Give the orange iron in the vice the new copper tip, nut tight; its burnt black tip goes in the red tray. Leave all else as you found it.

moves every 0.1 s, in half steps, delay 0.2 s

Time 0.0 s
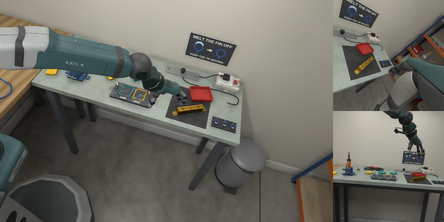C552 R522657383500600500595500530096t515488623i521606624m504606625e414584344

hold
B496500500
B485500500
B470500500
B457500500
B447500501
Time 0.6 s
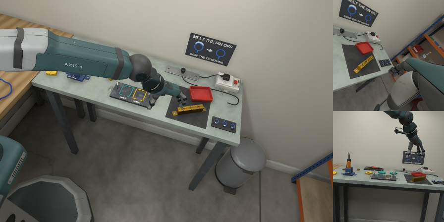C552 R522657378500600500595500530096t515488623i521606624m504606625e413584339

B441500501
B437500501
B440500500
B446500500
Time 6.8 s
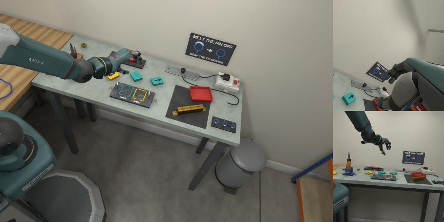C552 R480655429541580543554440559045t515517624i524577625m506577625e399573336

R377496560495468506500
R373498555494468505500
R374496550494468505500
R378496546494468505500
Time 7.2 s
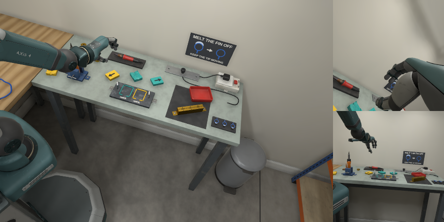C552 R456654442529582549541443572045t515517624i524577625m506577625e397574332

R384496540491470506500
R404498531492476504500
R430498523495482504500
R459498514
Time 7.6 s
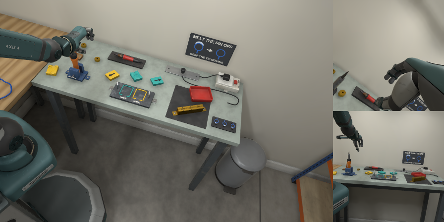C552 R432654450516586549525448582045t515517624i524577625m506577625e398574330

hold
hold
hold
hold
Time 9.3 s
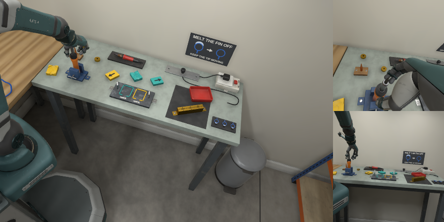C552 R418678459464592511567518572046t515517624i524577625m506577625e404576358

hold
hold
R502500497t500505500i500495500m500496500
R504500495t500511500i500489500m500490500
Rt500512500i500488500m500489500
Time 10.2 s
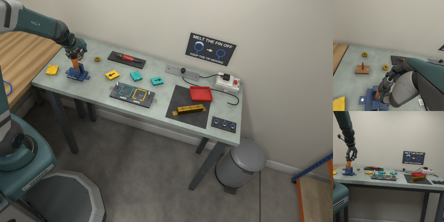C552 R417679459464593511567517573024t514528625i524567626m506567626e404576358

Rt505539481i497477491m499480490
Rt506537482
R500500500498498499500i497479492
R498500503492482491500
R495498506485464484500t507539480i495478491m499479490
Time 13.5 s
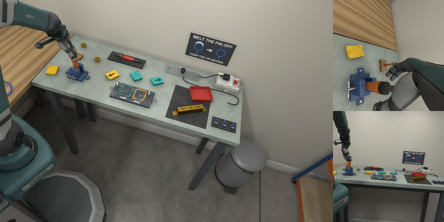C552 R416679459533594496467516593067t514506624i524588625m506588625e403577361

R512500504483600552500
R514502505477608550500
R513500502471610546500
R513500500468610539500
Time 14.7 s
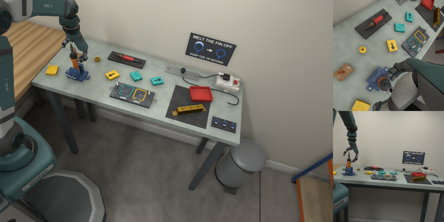C552 R415675460446580526572560466067t515506624i524588625m506588625e406581372

R496494499500620500500t500506500i500495500m500494500
R497496500500608500500m500490500
R497500500500590500500t500506500i500495500m500495500
R500500500500554500500t500505500i500495500m501500500
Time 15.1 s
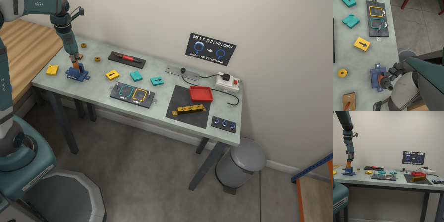C552 R416674461483580558523560424059t515510624i524585625m506583625e404580370

Rt500505500i499495500m500501500
R502500501500504500500t500505500i499497500m500497500
Rt500504500m500496500
Rt500504500i500496500m500494500
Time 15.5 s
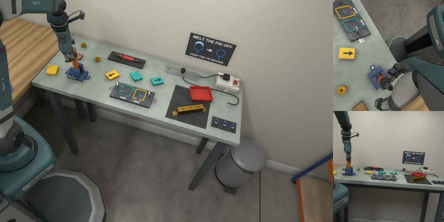C552 R416674461497580560503560420052t515515624i524582625m506583625e404581371

R500500503500494500500t500504500i500495500m500494499
R500500503500472500500
R500500503500446500500
R502498504500416500500t500496500i500497500m500496500
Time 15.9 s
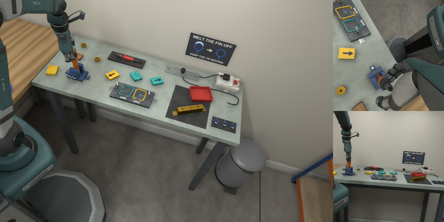C552 R416674461493580559509560420046t516520624i524581626m506581625e404581371

R504498505502394501500i500496500m500496500
R502500507503384500500i499496500
R501500506503380500500i499495500m501496500
R500500507502380501500i499494499m501495500
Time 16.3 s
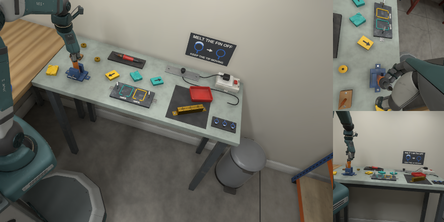C552 R415674460457580541557560444049t515516624i524581626m505580625e405581371

R500500507502380501500
R497500508503380500500i499493499m502495499
R494500505503380500500m502494499
R493500502503380500500i499493500
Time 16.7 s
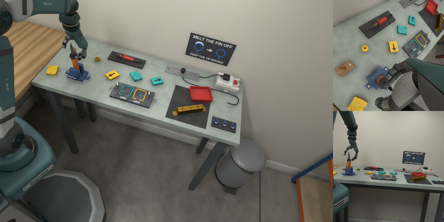C552 R415674459440580494579560506049t515516624i524580625m505580626e407583375

R490500503500380500500i499492500m502493499
R492500501500380500500m502492499
R491502498500380500500
R491500496500378500500i499492499
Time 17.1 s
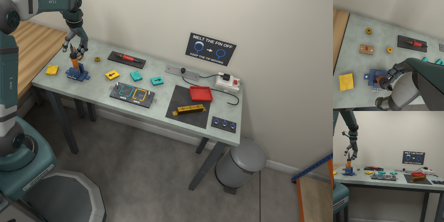C552 R416674458464580452548560564049t515516624i524579626m506580626e408586380

R492500494500380500500m501491498
R494500491498380499500
R496500489497380500500
R497500490497380500500m501490498
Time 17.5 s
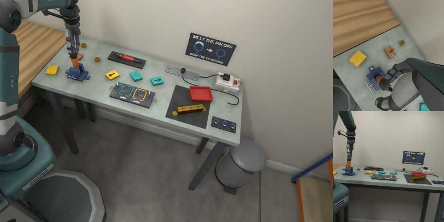C552 R417674458513581442484559579048t515516624i524578626m506580626e406587383

R500500490497380500500
R501500488497380500500
R503500490497382500500m501490498
R507498490497382500500
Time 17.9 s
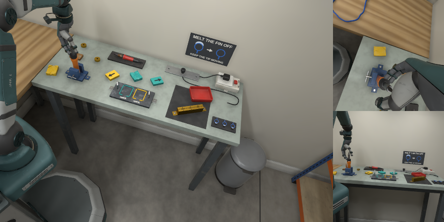C552 R417674459553580472430560540047t515516624i524577625m507579625e404586382

R509498492497380500500m501490498
R508500493497380500500i498494499
R511500496500382500500m501489498
R510500497500380500500
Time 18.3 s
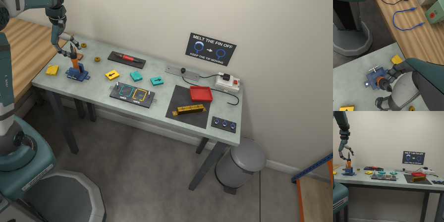C552 R417674460557580520425560474048t515516624i524578625m507579626e402584377

R510500500500384500500t500494501i499500500m501495499
R510500503500402500500t500490500i499506500m501501499
R509498504500424500500i499507500m501503499
R508500503500458500500i499507500m502503499
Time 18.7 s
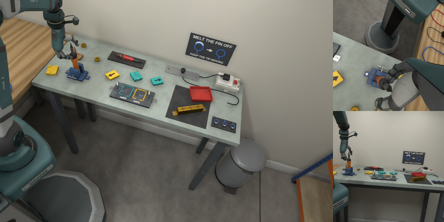C552 R417674460526580554466560428054t515511625i523580625m506580625e403581372

R504502501500484500500i500505500m502502500
Rm501502500
R500500503i501501500m500502500
R499500502m500503500
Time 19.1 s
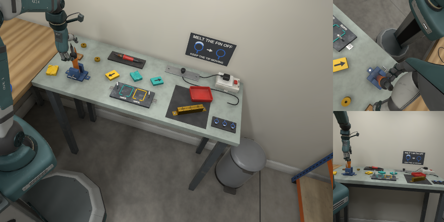C552 R417674461515580558479560423065t515506624i523587625m508584625e403581372

hold
Rm499502501
R500498500500512500500
R500498500500538500500
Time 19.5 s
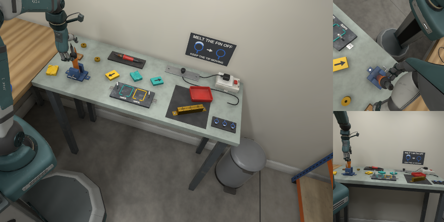C552 R417674461515580558480560423067t515506624i523588625m508587625e403581372

R500500500500568500500
R500500500500596500500
R499502502500612500500
R500500503500618500500
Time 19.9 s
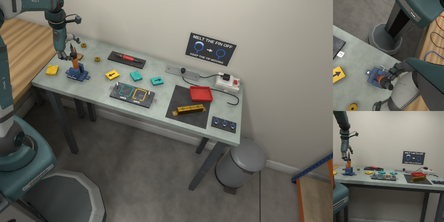C552 R418674461539580546448560439067t515506624i523588625m507588625e403582374

R502500501500618500500
R502500501500616500500
R500500500500616500500
R500500503500618500500
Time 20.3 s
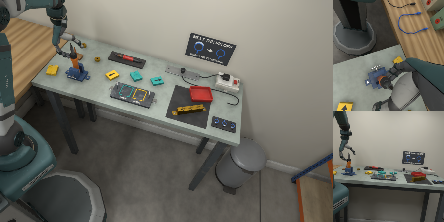C552 R419674459560580501420560498067t515506624i523588625m507588625e403585380

R502500501500618500500
R502500501500618500500
R502500501500616500500
R502500501501618498500
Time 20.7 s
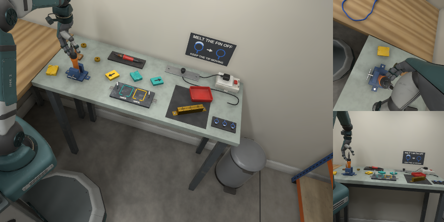C552 R418674458540580455446560559067t515506624i523588625m507588625e405587383

R503500500501618498500
R501498498501616498500
R501498498500616500500
R501500498500618500500
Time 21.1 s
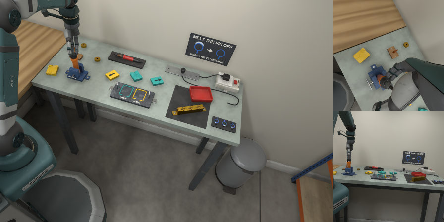C552 R417674457493580440509560579067t515506624i523588625m507588625e407587382

R503500500500618500500
R501500498500618500500
R501500498500616500500
R501500498501616498500
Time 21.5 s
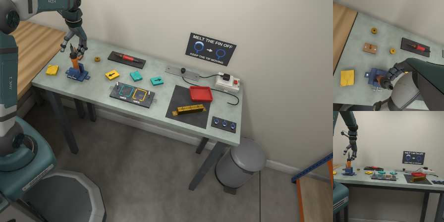C552 R415674458451580465565560545067t515506624i523588625m507588625e408584378

R501500498500618500500
R498500499500618500500
R498500499500618500500
R498500499500618500500
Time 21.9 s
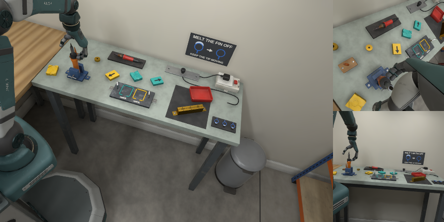C552 R415674460441580514578560481067t515506624i523588625m507588625e407582373

R498500499500618500500
R498500499500616500500
R498500499500606500500t500506500i500495500m500490500
R500500500500586500500
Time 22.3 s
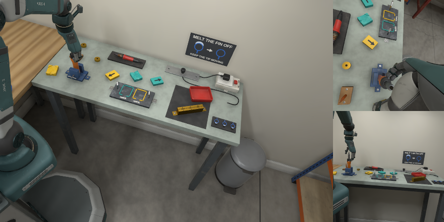C552 R416674461472580554537560430067t515506624i523588625m507588625e405580370

R500500500500556500500t500506500i500495500m500495500
R500500503500526500500t500505500i500495500m500501499
Rt500505500i501500500
Rt500505500i500497500m500496499
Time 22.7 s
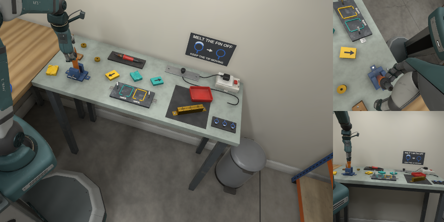C552 R417674461497580560504560420056t516512624i524583625m507584626e404581371

R500500503500500500500t500504500
Rt500504500i499495500m499494500
Rm500494500
hold
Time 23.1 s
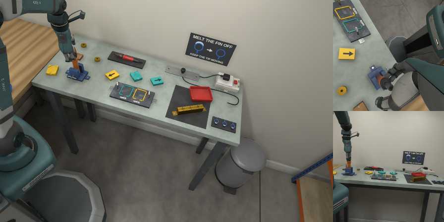C552 R417674461498580560503560420050t516518624i524582625m506584625e404581371

R500498503500486500500
R500498503500460500500m500495499
R502498504502430501500
R502500504503404500500
R504500505503388500500
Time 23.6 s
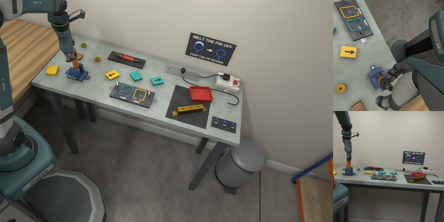C552 R416674461487580558518559421048t516519624i524581625m506582625e404581371

R502500507502382501500
R501500506500380500500
R501500506503380500500
R498500506503380500500
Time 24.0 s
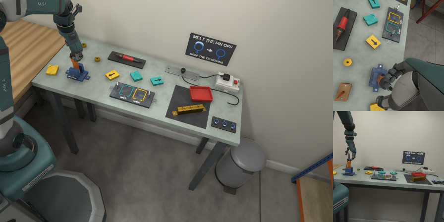C552 R415674460449580531568560457047t516519624i524581625m506582625e406581372

R496500505502380501500
R496500505500380500500
R496500502500380500500
R496500502502380501500
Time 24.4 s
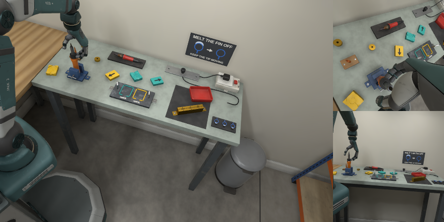C552 R415674459442580482576560523047t516519624i524581625m506582625e408584377

R496500499502380501500
R496500499500380500500
R494500498500380500500
R495500496500380500500
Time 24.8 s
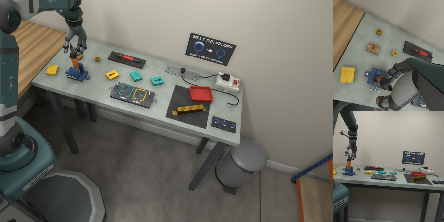C552 R416674458475580445533560573047t516519624i524581625m506582625e408586381

R496500495500380500500
R496500495498380499500
R499500494498380499500
R499500494497380500500
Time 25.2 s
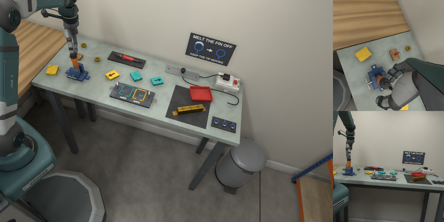C552 R417674458525580446467560573047t516519624i524581625m506581625e406587383

R500500493497380500500
R502500494498382499500
R504500495500382500500
R505500494498382499500
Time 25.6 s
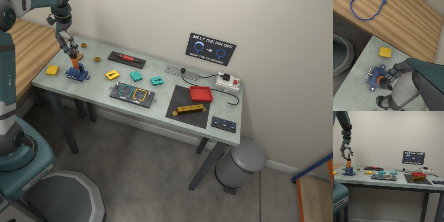C552 R418673459558580483424560524047t516519624i524581625m506581625e403585380

R506500495497380500500
R508500496497380500500
R507500498500380500500
R507500500500390500500t500499500i500497500m501497500
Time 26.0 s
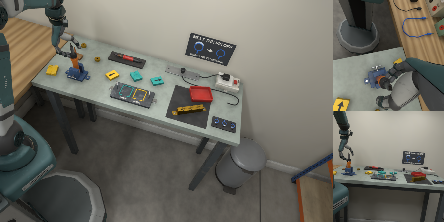C552 R418673460552580531432560459048t516519624i524582625m506582625e403583375

R507500500500412500500t500494500i500501500m501500500
R506502502500442500500t499489500i500505500m501504500
R505502504500472500500t499488500i500506500m501505500
Ri500505500m501505500
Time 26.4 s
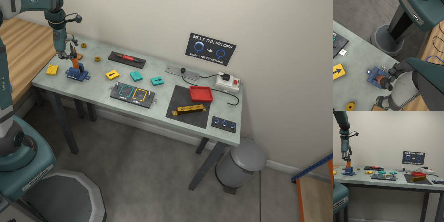C552 R417673461520580557474560424052t516516624i524582625m506583625e403581372

Ri500502500
hold
R500500500500512500500
R498500499500538500500m500500501
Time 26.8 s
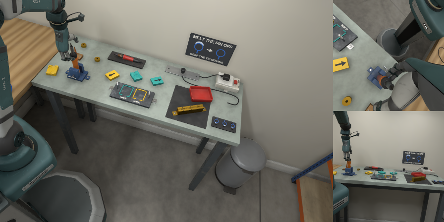C552 R417673461516580558479560423067t515506624i524588625m507588625e403581372

R497500500500568500500
R499500502500596500500
R499500502500612500500
R499500502500616500500
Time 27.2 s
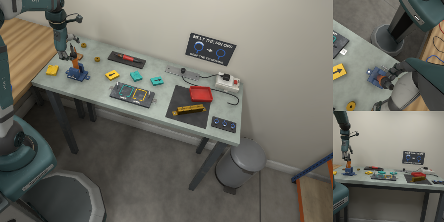C552 R418673461534580549454560434067t515506624i524588625m507589626e403582374

R500500500500616500500
R502500501500618500500
R502500501500618500500
R502500501500618500500
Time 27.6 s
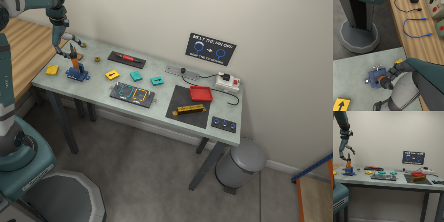C552 R419673460560580507421560490067t515506624i524588625m507588626e403585380

R500500500500616500500
R502500501501616498500
R502500501500618500500
R502500501500618500500
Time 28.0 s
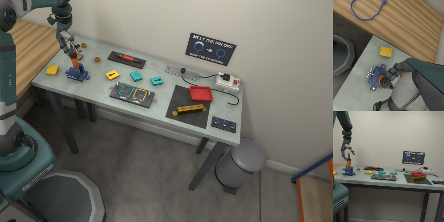C552 R418673458545580460440560552067t515506624i524588625m507588626e405587383

R500498500501618498500
R501498498501618498500
R503500500500616500500
R503502500500616500500
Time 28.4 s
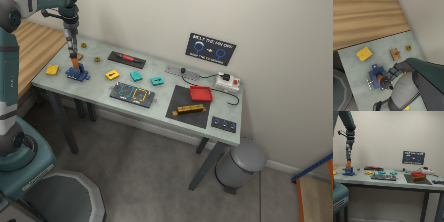C552 R417673458499580440501560580067t515506624i524588625m507588626e407587382

R501500498500618500500
R500498497501618498500
R501500498500618500500
R501500498500616500500
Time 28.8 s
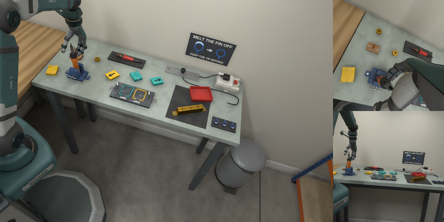C552 R415673458454580460560560552067t515506624i524588625m507588626e408584378

R501500498500616500500
R500498497500618500500
R498500499500618500500
R498500499500616500500
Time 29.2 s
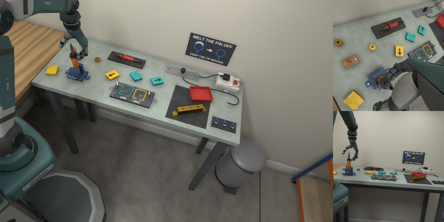C552 R415673460440580508579560489067t515506624i524588625m507588626e407582373

R498500499500618500500
R498500499500618500500
R498500499500606500500t500506500i500490500m500489499
R500500500500586500500
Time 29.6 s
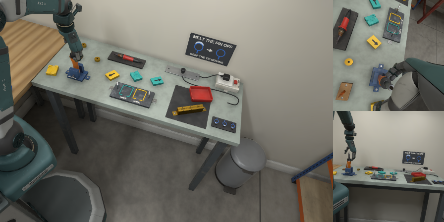C552 R416673461467580550544560434067t515506624i524588625m507588626e405580370

R500500500500556500500i500496500m500499500
R500500503500526500500t500505500i500503500
R499500504t500504500
Rt500502500i500497499m499497499
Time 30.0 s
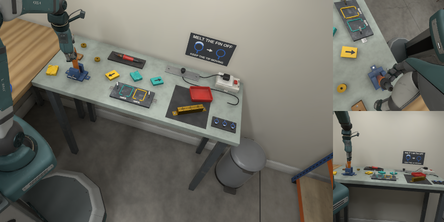C552 R417673461497580560504560420057t515511624i524582626m507585626e404580371

Rt501504500i499494500m499495499
hold
R500500500500488500500t500504500i499495500m500495500
R500498503500464500500
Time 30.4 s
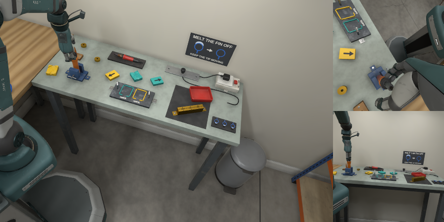C552 R417673461497580560503560420052t515516624i524582626m506584625e404581371

R502498504500434500500t500502500
R502498504502406501500
R502500504502388501500
R502500504502382501500
